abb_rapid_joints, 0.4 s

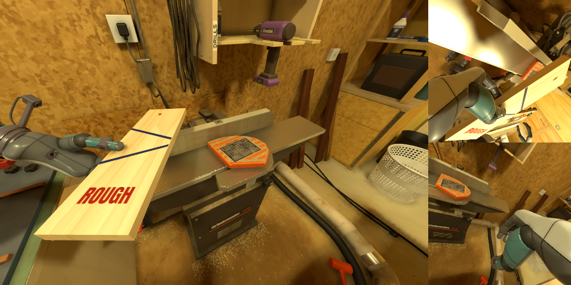R joints 135 124 -69 141 97 -77 19, 367 -502 1035, 0 -1 -100, 100 0 0, 50, tips 21 23 154, 30 93 155, 6 94 154. L joints 110 94 -73 132 146 -57 112, 489 212 1036, 0 -99 13, 0 13 99, 13, tips 22 -41 153, 29 -75 154, 5 -74 153. Torso joints 301. Base. Head 0 40. Camera 257 0 1260, 77 0 -64, 0 -100 0
T_ROB_R: MoveAbsJ [134.9,123.6,-69.3,140.8,97.0,-77.3,19.1], vmax, fine, tool0;
T_ROB_R: g_MoveTo 50.4;
T_ROB_R: Set_thumb [20.9,22.7,153.7];
T_ROB_R: Set_index [30.0,93.4,154.8];
T_ROB_R: Set_middle [5.6,93.5,154.5];
T_ROB_L: MoveAbsJ [110.1,94.2,-73.5,132.2,145.8,-57.3,111.6], vmax, fine, tool0;
T_ROB_L: g_MoveTo 12.7;
T_ROB_L: Set_thumb [21.9,-41.2,152.6];
T_ROB_L: Set_index [28.5,-74.6,154.1];
T_ROB_L: Set_middle [5.4,-74.1,153.1];
Set_torso [301.2];
Set_base [0.0,0.0,0.0];
Set_head [-0.1,40.1];

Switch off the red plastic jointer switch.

T_ROB_R: MoveAbsJ [134.9,123.6,-69.2,140.9,97.1,-77.3,19.2], vmax, fine, tool0;
T_ROB_R: Set_thumb [21.0,22.7,153.7];
T_ROB_R: Set_middle [5.6,93.7,154.5];
T_ROB_L: MoveAbsJ [110.1,94.3,-73.6,132.2,146.2,-57.3,111.1], vmax, fine, tool0;
T_ROB_L: g_MoveTo 0.6;
T_ROB_L: Set_thumb [25.6,-72.8,139.7];
T_ROB_L: Set_index [28.9,-52.4,145.2];
T_ROB_L: Set_middle [6.6,-65.3,149.0];
Set_base [-1.0,3.9,0.2];
